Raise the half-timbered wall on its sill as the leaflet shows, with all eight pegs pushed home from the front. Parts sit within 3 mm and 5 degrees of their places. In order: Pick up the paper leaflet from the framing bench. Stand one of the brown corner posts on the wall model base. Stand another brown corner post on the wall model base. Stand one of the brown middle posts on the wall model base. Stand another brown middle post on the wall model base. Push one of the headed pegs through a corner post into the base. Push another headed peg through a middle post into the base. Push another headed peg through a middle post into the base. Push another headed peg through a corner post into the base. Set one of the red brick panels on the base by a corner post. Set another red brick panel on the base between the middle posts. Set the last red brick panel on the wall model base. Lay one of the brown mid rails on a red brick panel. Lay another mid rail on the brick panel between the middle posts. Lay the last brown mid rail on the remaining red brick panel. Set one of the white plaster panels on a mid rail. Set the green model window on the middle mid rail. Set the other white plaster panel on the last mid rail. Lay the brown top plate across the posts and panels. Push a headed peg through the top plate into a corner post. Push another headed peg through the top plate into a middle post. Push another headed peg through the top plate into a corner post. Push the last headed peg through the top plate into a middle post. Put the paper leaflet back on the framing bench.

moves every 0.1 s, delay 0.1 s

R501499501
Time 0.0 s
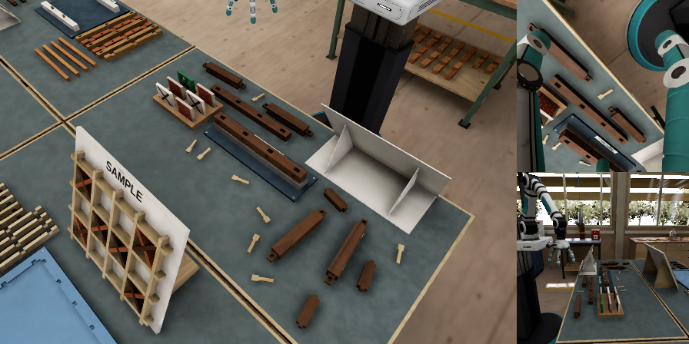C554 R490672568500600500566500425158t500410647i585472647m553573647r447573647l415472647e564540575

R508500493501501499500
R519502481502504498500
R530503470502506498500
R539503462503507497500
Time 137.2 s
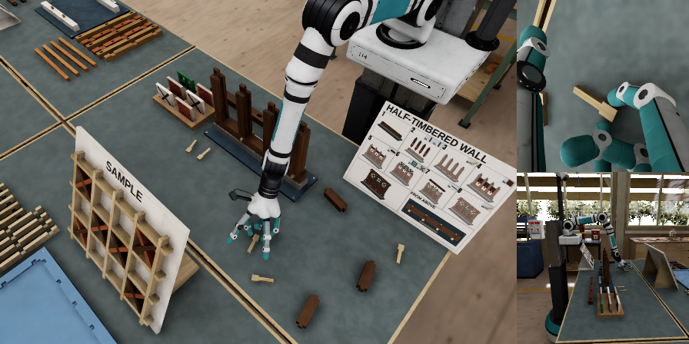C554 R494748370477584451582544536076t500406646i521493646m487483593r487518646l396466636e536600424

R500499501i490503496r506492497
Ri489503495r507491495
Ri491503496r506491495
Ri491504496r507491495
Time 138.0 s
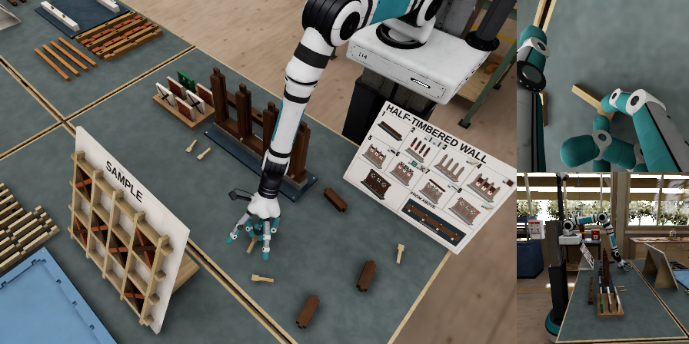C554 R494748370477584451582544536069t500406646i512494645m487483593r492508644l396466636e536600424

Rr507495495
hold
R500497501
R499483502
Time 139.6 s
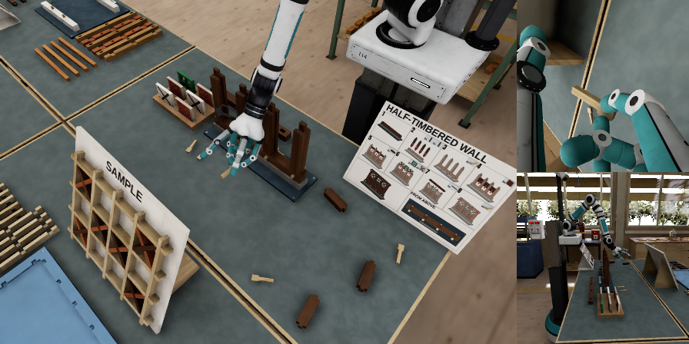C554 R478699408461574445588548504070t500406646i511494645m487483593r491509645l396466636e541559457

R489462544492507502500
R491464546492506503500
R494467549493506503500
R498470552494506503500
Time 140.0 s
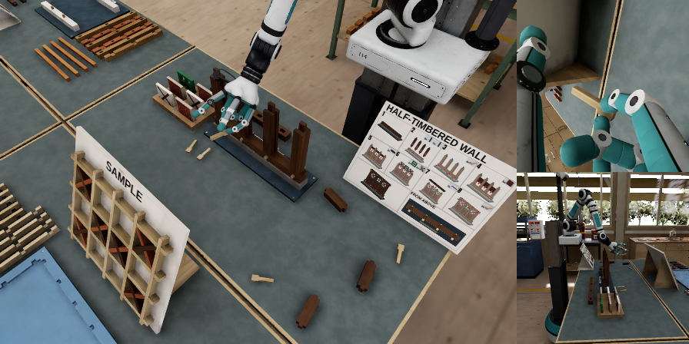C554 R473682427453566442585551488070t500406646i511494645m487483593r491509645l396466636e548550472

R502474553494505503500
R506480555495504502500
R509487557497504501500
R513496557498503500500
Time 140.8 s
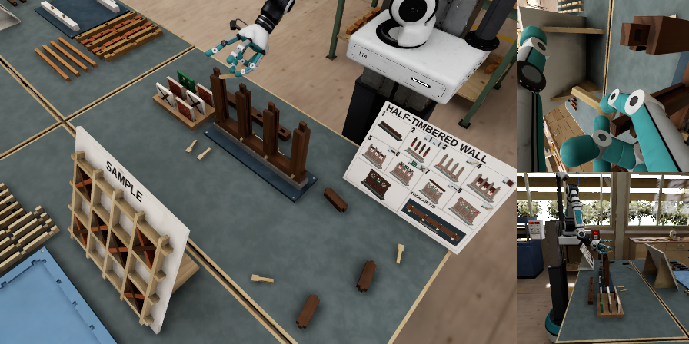C554 R480673475444558441582552474070t500406646i511494645m487483593r492509645l396466636e557545497

R514541538506498496500
R511546533508497496500
R508550528509496496500
R505553523510495497500
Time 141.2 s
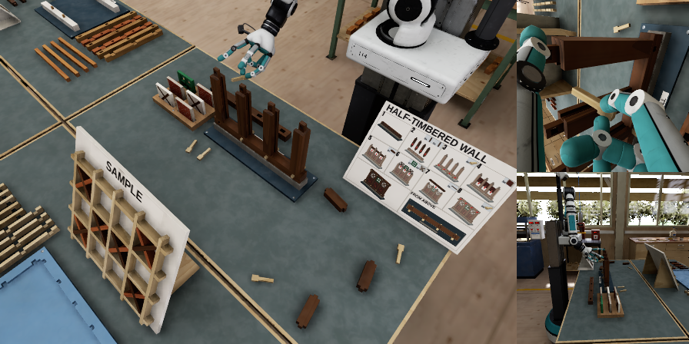C554 R486690492450566444585550482070t500406646i511494645m487483593r492509645l396466636e549554510

R501554519511495498500
R497555515512495498500
R493555512513495498500
R489550508513495499500
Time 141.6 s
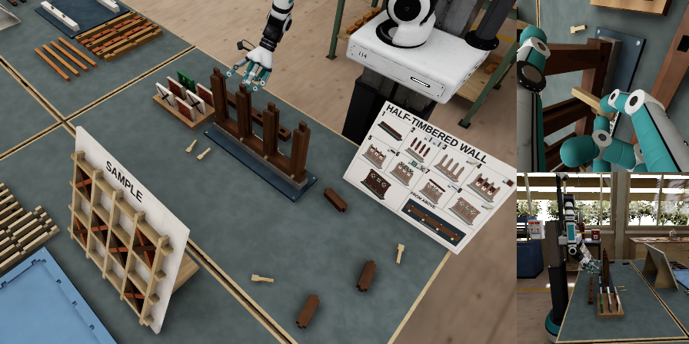C554 R487715502456576451588548496070t500406646i511494645m487483593r492509645l396466636e538570518

R486541504512496499500
R485523495508498500500
R486507487
R489499487
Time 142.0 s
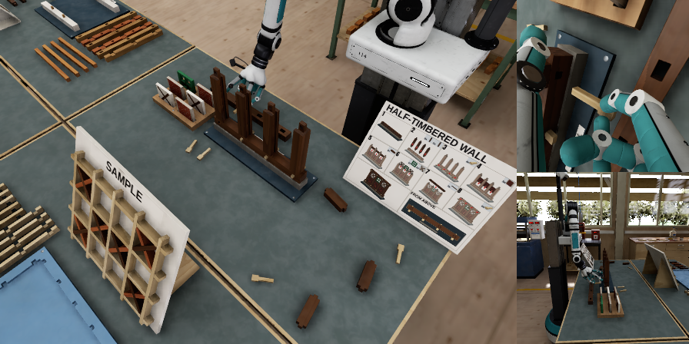C554 R481733504461583461588546509070t500406646i511494645m487483593r492509645l396466636e529583516

R493498491
R497498496
hold
hold
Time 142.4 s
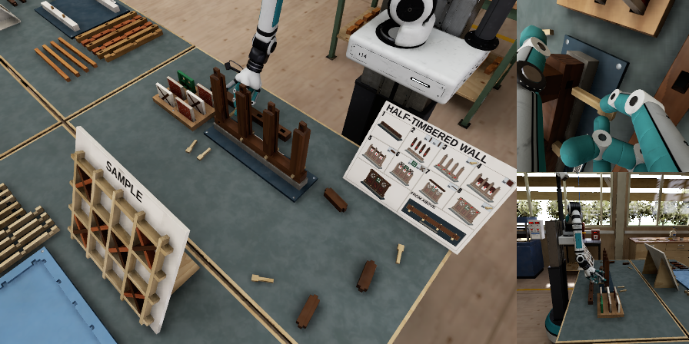C554 R477733500460583462588546509070t500406646i511494645m487483593r492509645l396466636e527583513

hold
hold
R501499499
R502499498
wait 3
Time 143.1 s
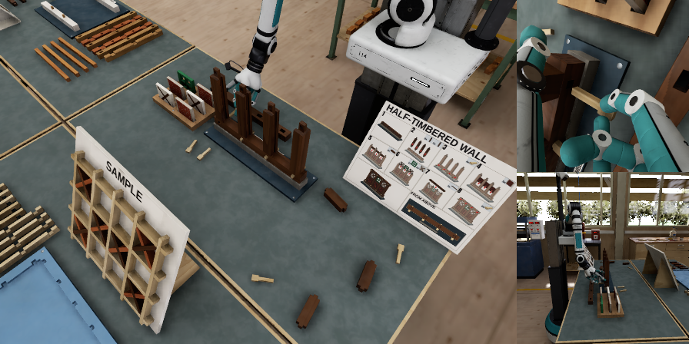C554 R477733499460583462588546509070t500406646i511494645m487483593r492509645l396466636e527583512

R499500498499503499500
R498500497499506498500
R497500495499505498500
R496499494
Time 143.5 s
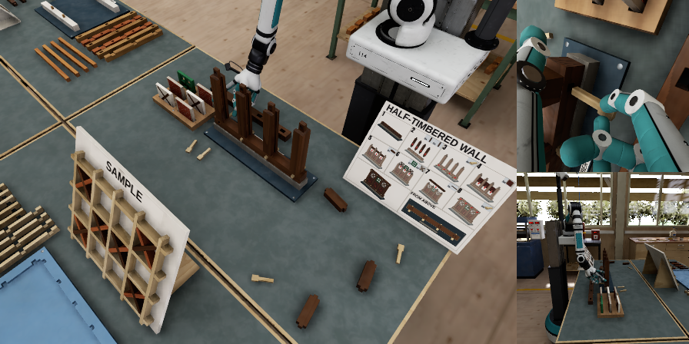C554 R476733498460584463589545504070t500406646i511494645m487483593r492509645l396466636e527583512

R495499493500501499500
R493499492
R492499491
R492499490
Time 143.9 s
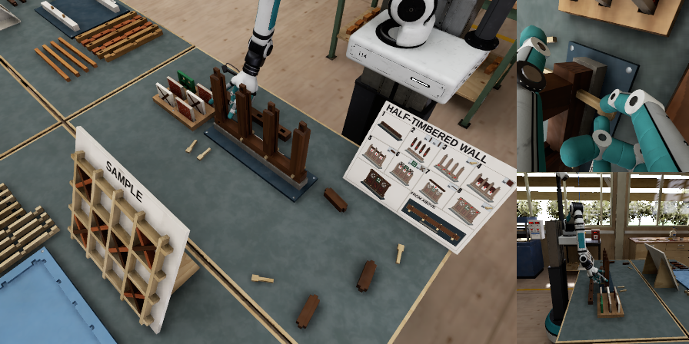C554 R473733495460584463590544503070t500406646i511494645m487483593r492509645l396466636e526583509

R492499489
R492499490500500501500
R493499492
R495499493
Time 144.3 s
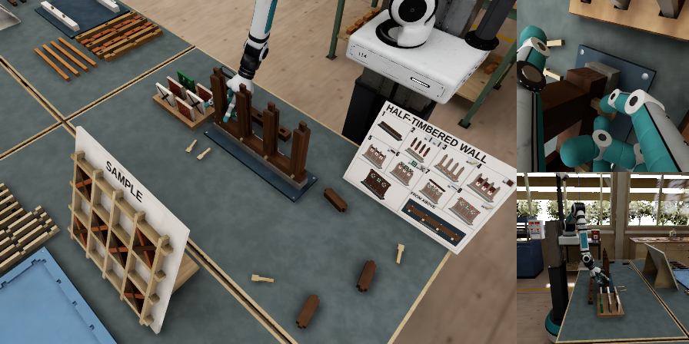C554 R469733491460584463590544503070t500406646i511494645m487483593r492509645l396466636e524584505

R497499495
R498499496
hold
hold
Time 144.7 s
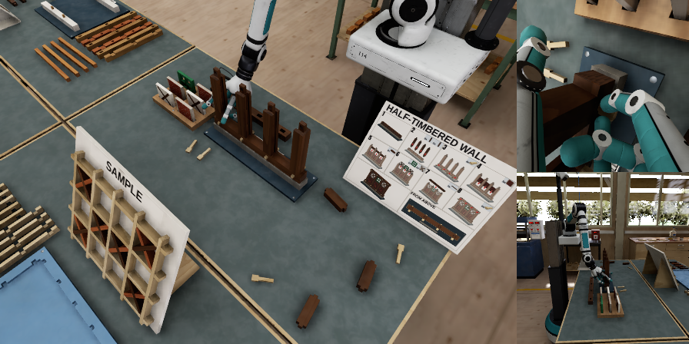C554 R468733489460584463590544503070t500406646i511494645m487483593r492510645l396466636e523584503

hold
Ri506498500r496505500
hold
R500499499r496505500
Ri507498500r496506501
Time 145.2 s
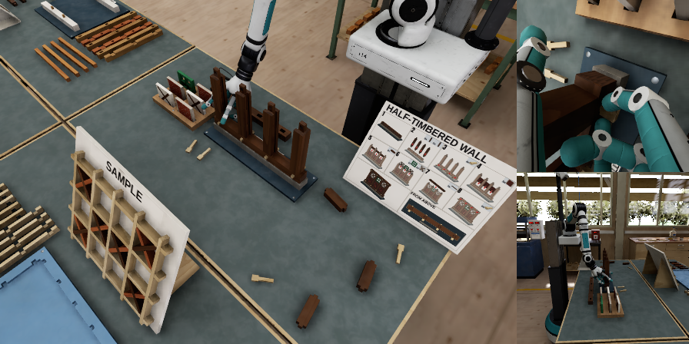C554 R467734489460584463590544503072t500406646i515493645m487483593r490514644l396466636e523584503

Ri506499501r497505502
Ri504500502r498503502
hold
hold
Ri500501500
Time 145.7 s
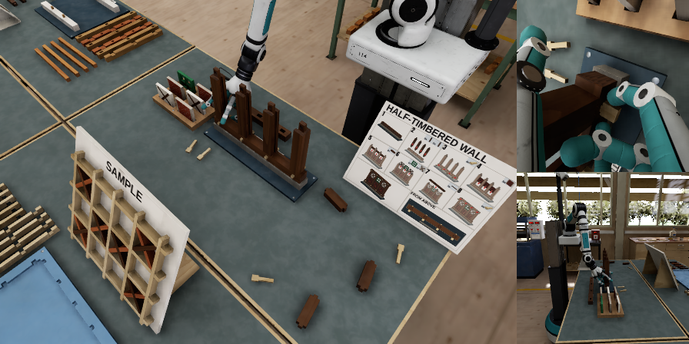C554 R467733489460584463590544503076t500406646i521493647m487483593r487519646l396466636e523584503

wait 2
R511493510t500498499
R519488519
R520488521
R517491516
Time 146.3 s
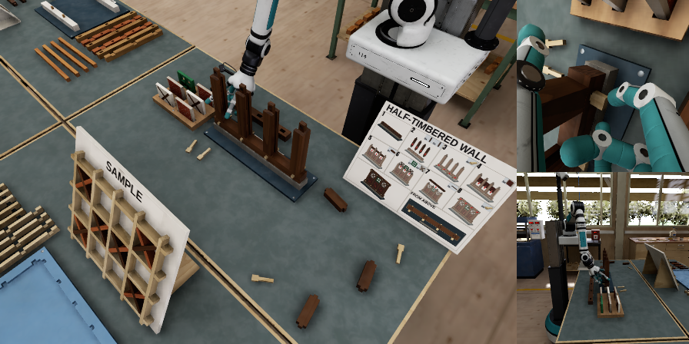C554 R472730494460584463590544502077t500404645i521493646m487483593r487519646l396466636e526581506

R509495508
R503498502
hold
hold
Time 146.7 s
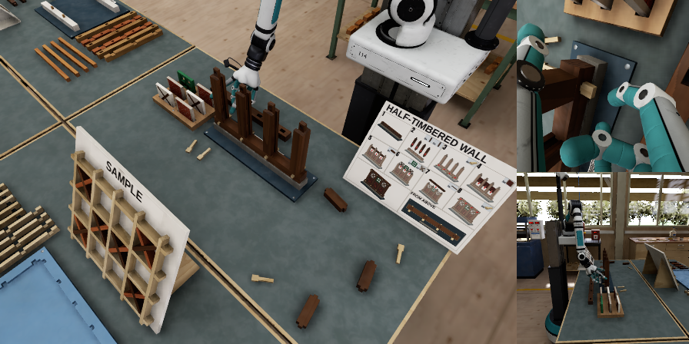C554 R475729498460584463590544503078t500404645i521493646m487483593r487519646l396466636e528579510

Rt500498498i503499500m501501505l494498495
Rt500512505i506498502
Ri506498502m501501505l494498495
Rt500512505i506498502m501502506l496499497
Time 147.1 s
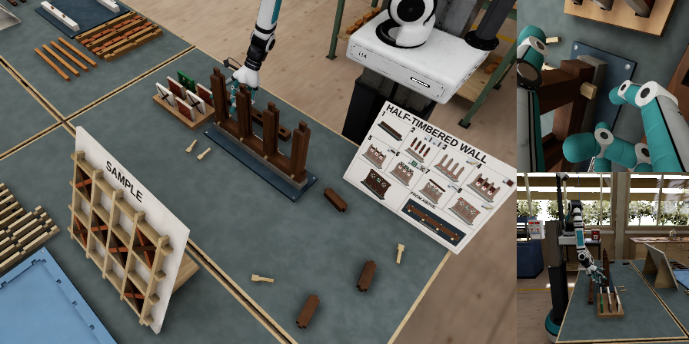C554 R475729498460584463590544503074t500409647i525492647m488484597r487519646l392465632e528579510

Rt500513504i507498502m501502505
Rt500513503i507498502m501502505
Rt500513503i507498502m502502505
Rt500513502i507498502m502502505
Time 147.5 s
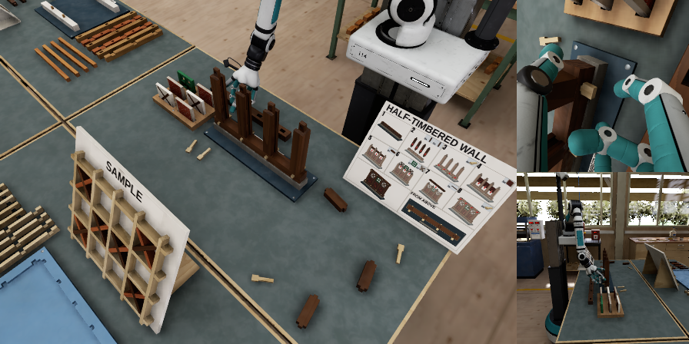C554 R475729498460584463590544503061t500426652i532490650m489486603r487519646l389464630e528579510

Rt500513501i507498501m502502505
Rt500513501i507498501m502502505
Rt500513500i507497501m502502505
Rt500513500i507497501m502503505
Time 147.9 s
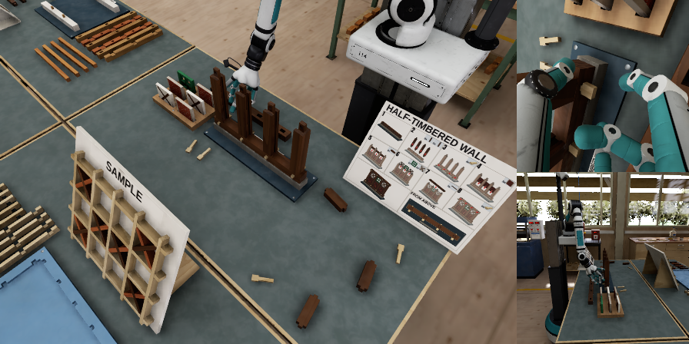C554 R475729498460584463590544503048t500442654i540487651m491488609r487519646l389464630e528579510

R503499501500501500500t500532493i539487497m513518528r500499500l501500501
R513498511498506501500t500529493i561480484m517524532
R521498523496512502500t500521494m514520526l500500501
R519499536497521501500t500508497m512516513
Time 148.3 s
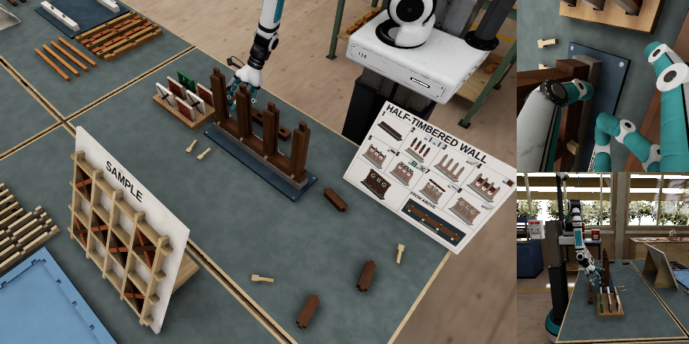C554 R478728501457583464589545496021t500473648i586472647m504505637r487518646l389464630e529578511

R511501542499530498500i513496491m507510507l498500499
R497503537501533493500t500502499i511496491
R484503527502534489500i509497492m502503502
R474500515501534487500t500499500i506498495
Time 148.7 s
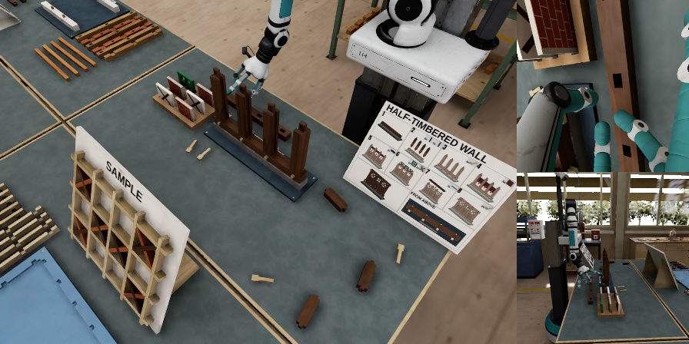C554 R480729518450585484581539457027t500479646i609464633m513517646r487518646l387464629e533577518

R470497505500534487500t500499500
R469493501501534488500
R471490500501534489500
R476489501501529493500
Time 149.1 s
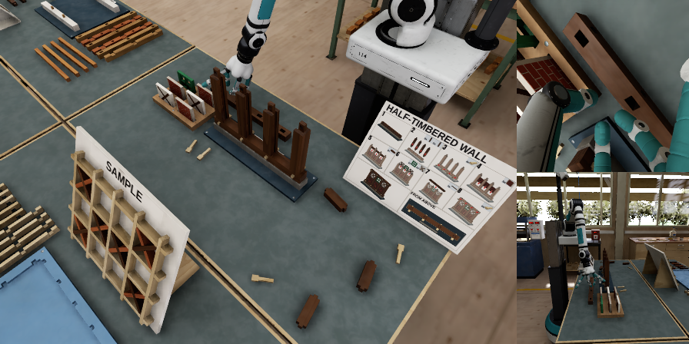C554 R468729522465593506555526421028t500478646i613463629m513518647r487518646l387464629e528576507

R481490504501524496500
R484490507502521498500
R484490508501523498500
R479490509499530499500
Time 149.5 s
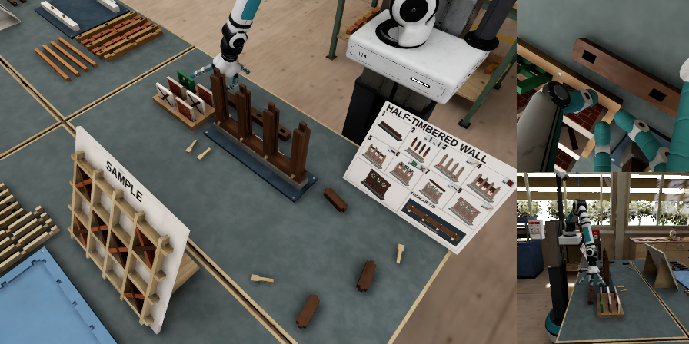C554 R460725524475595519524525406028t500478646i613463629m513518647r487518646l387464629e526577500

R476490507497536499500
R475490502495538499500
R477492495491538499500
R479494488487535498500
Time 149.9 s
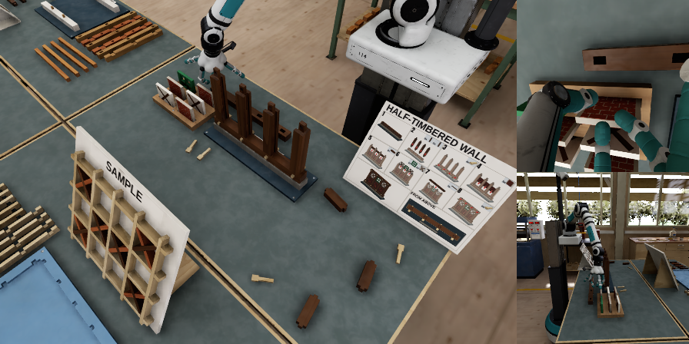C554 R449721526489597522472518406028t500478646i613463629m513518647r487518646l387464629e523583498

R483497487485531498500
R490502491485525497500
R496505496487517498500
R500507499493508499500
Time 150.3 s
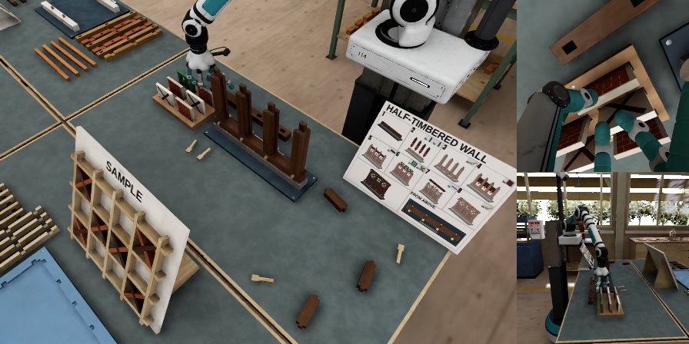C554 R443721521499600504434502425028t500478646i613463629m513518647r487518646l387464629e519591500

R502506501498502500500
R502503500
hold
hold
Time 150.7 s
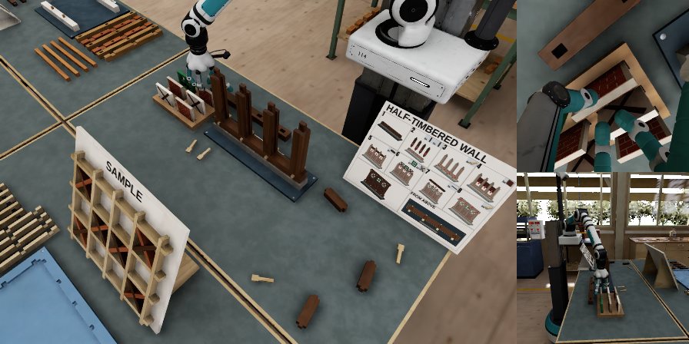C554 R443724521499600500431499428028t500478646i613463629m513518647r487518646l387464629e519595502

hold
R501506500
R501513501
R501516501
R501514500
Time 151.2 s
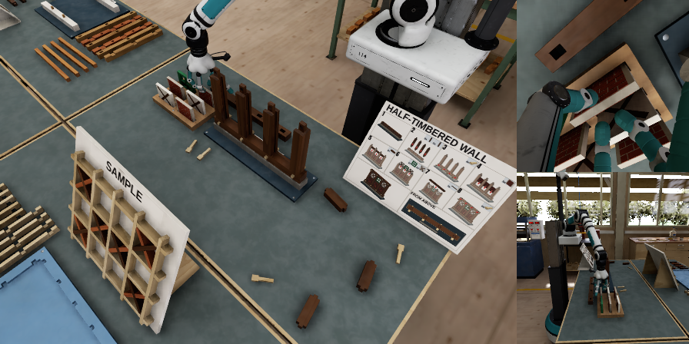C554 R443727521500600500431499428028t500478646i613463629m513518647r487518646l387464629e518597502

R502511500
R501506500
R501503500
hold
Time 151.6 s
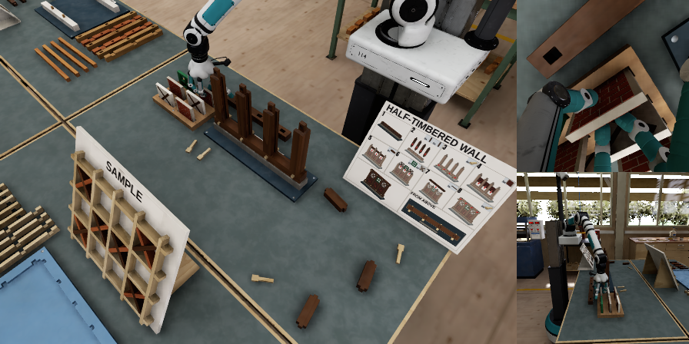C554 R443732521499600500431499428028t500478646i613463629m513518647r487518646l387464629e517601502

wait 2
Rt500503500m498497500r502498500
Rt500504500m497496500r503497500
Rt500504500m497496500r503497500
Rt500504500m497496500r503496500
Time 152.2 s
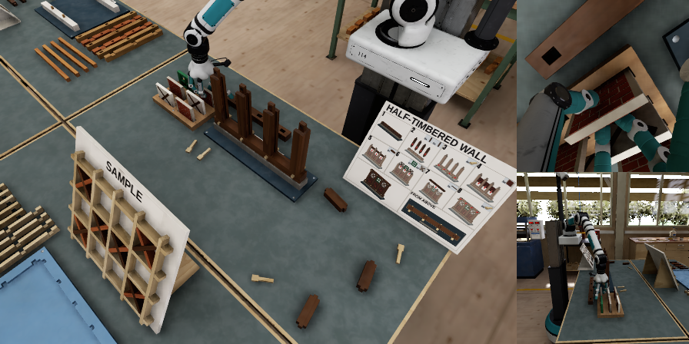C554 R443733521499600500431499428024t500480646i613463629m512516647r488516647l387464629e517602502

Rt500504500m497496500r503496500
Rt500504500m497495500r503496500
Rt500504500m496495499r503496500
Rm498497499r503496500
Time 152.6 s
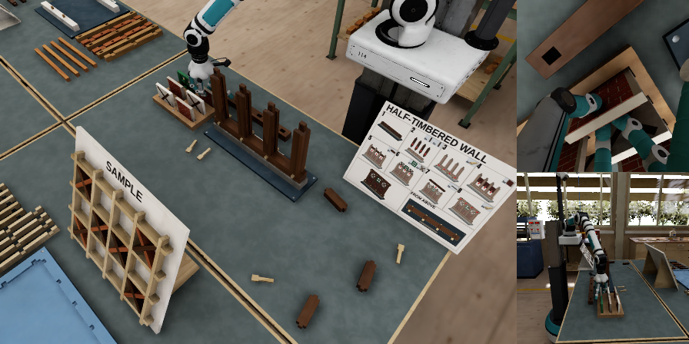C554 R443733521499600500431499428014t500485646i613463629m508511647r491512647l387464629e517602502

Rt500499500m500499499r503495500
Rt500504498m497496498r502497498l501500500
Rt500508496i496501503m495493496r503495496l503501502
Rt500513493i494502505m493491494r505493494l506502505
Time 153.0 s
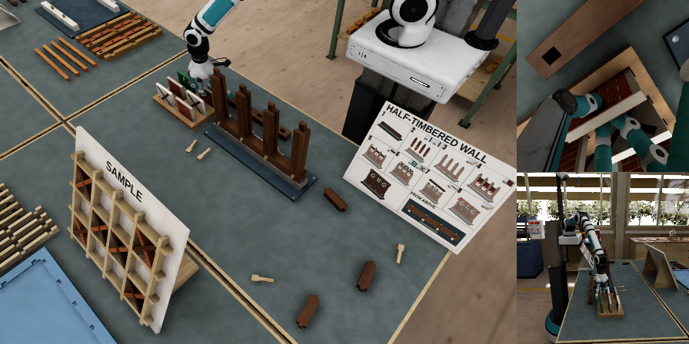C554 R443733521499600500431499428011t500484647i613463629m508510647r493510648l387464630e517602502

R501489500i494502505l506502505
R501473500i494502505m494491494r506492494l506502505
R501457500i494502505l506502505
R502445500i494502504l506502504
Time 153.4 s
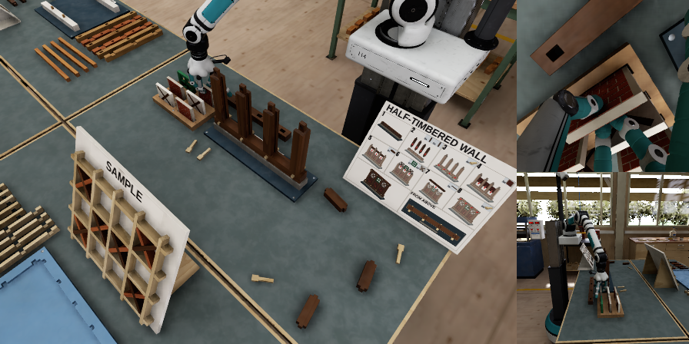C554 R443728521499600500431499428009t500486646i606465635m506510647r493510647l394466635e518598502

R502439496i494502504r505492495l506502504
R502439489500501500500i494502504l507502504
R501441483500501501500i494502504l507502504
R499441481500502502500i493502504m495491495l507502504
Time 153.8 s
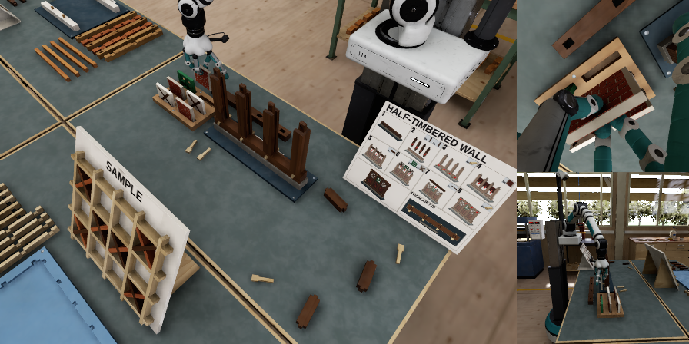C554 R443703519498600500431499428009t500486646i599468640m506510647r493510647l401468640e524580499

R499443477499502503500
R500446472499502503500i495502502l505502503
R503449467498502502500
R507453462497502502500i497501501l503501502
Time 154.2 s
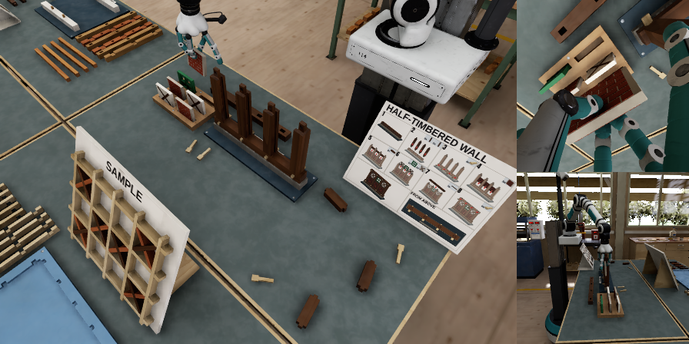C554 R442678509494600500429496430009t500486646i592470644m507509647r493510647l408470644e533565493

R515459458497502501500
R522463457497501500500
R530468459498499499500
R539474462500498497500
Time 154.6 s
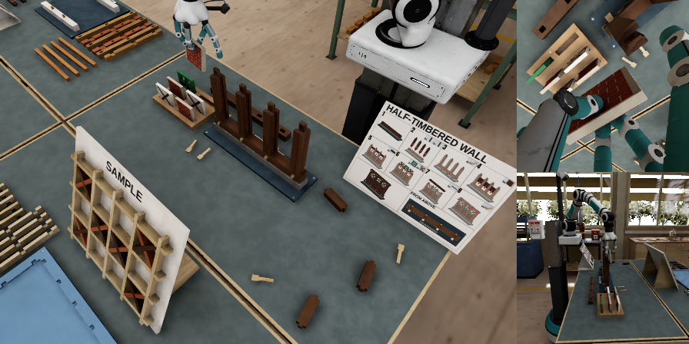C554 R447660491492600496427491432009t500486646i589471645m507509647r493510647l410471645e544553486

R545482468501497496500
R547491477503496496500
R540500485503496496500
R527508490502497497500m496490495
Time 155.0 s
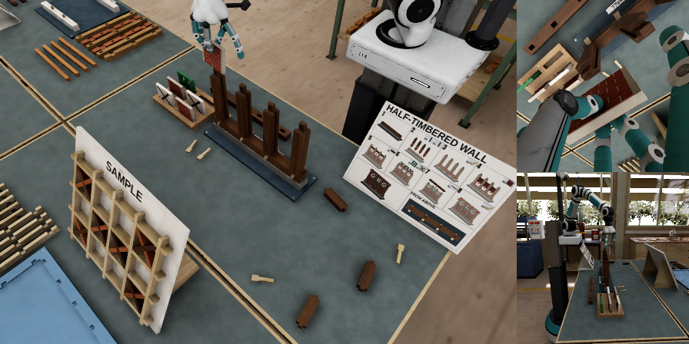C554 R466652477496600498430496429009t500486646i589471645m507509647r493510647l411471645e558543480

R515511495
R506511499500499498500
R501507500
hold
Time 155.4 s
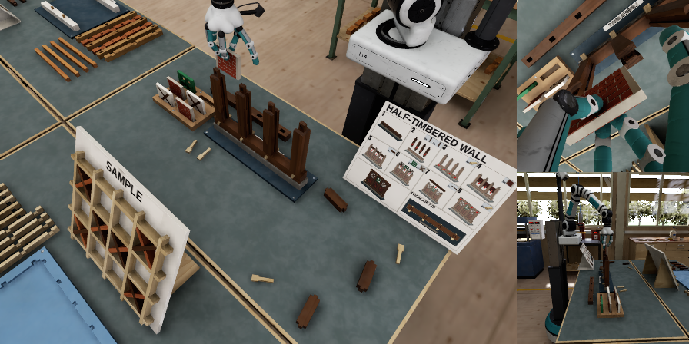C554 R473656474499600500432500427009t500486646i589471645m507509647r493510647l411471645e561541478

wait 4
R501499501
hold
R501499501
R501499501
hold
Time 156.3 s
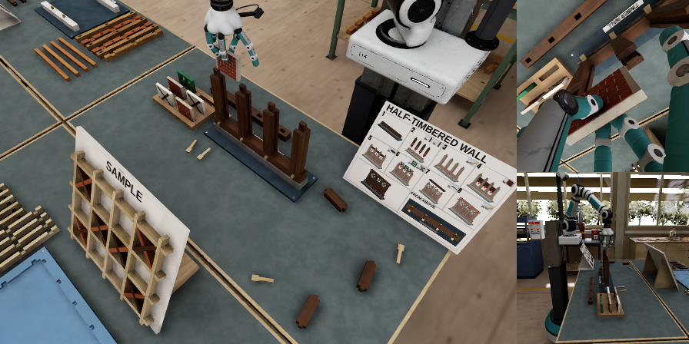C554 R473657474500600500432500427009t500486646i589471645m507509647r493510647l411471645e560542478

hold
R501505501499502499500
R501511500498504498500
R500515500
R501516501
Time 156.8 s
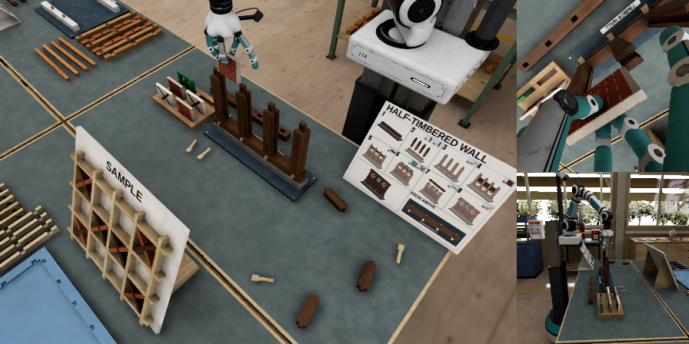C554 R473661474502600498430500429009t500486646i589471645m507509647r493510647l411471645e558543479

R502514501m495490494r504492495
R502510501
R501509500
R501510500
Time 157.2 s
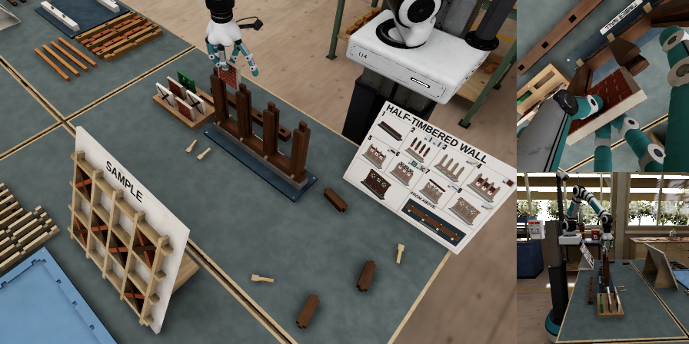C554 R473667474502600498430500429009t500486646i589471645m507509647r493510647l411471645e555545479

R501516501
R501522501499500501500
R502528501496500504500
R503533501493500507500
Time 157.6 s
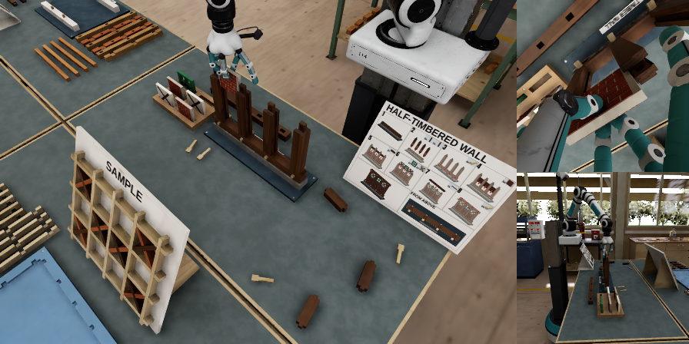C554 R473675474501600497430498429009t500486646i589471645m507509647r493510647l411471645e551547479

R503534502490500509500
R503534502488500511500
R503531502488500511500
R502527503490500510500m495488493r504490495
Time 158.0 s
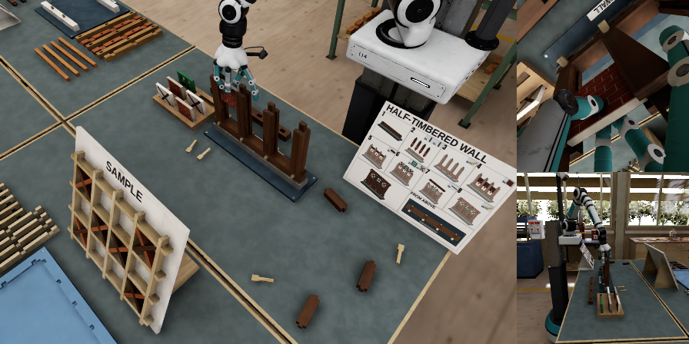C554 R473691474487597482431478431009t500487646i589471645m507510648r493510647l411471645e547550482

R501522502492500509500
R502521501493500508500
R502520501493500507500t500509496m495487492r504489493
R502520501493500506500
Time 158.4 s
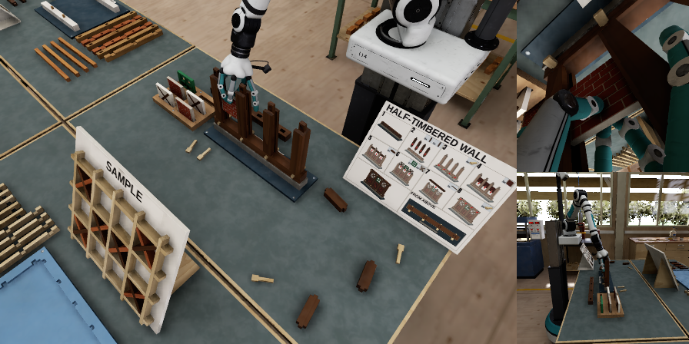C554 R474701474476592471435462434009t500488645i589471645m507511648r493511648l411471645e541555487

R501523501
R500524500498500502500
R500519499
R501512500
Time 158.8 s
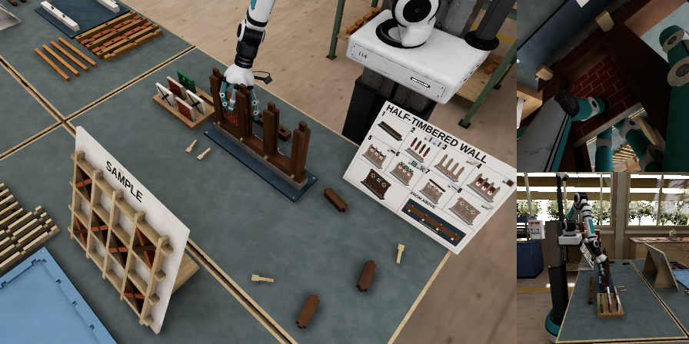C554 R474712474472590466436456436010t500489645i589471645m507512649r493512648l411471645e535562490

R500507500t500506497m494485491r505487492
R500505500
hold
hold
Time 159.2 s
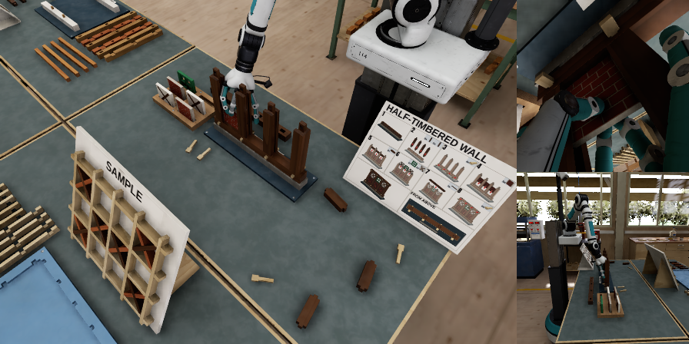C554 R474715474472590466437456436010t500489645i589471645m507512648r493512648l411471645e532565490

hold
Rt500503499m497492496r502493497
Rt500501500m499500500r500499500
Rt500499500m500501500r500501500
Rm501500499r500500499
Rt500499500m501500499r499500499
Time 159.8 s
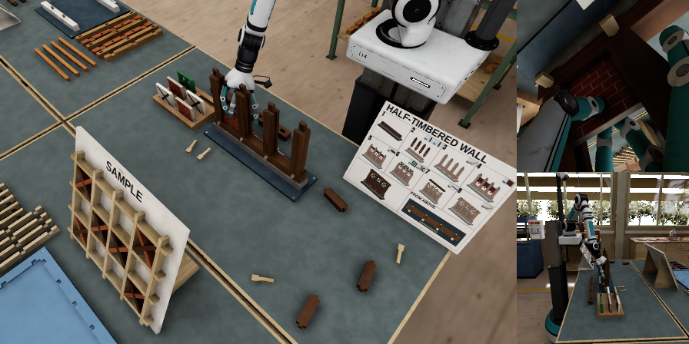C554 R474715474472590466437456436013t500488645i589471645m507514649r492514649l411471645e532565490

Rt500498500i502500499m501500499r499500499l498499499
Rt500494500i503499499m504503499r496504499l497499499
Rt500489500i513496493m507507498r494506498l487496492
Rt500490501i516495490m505505499r495504499l487496492
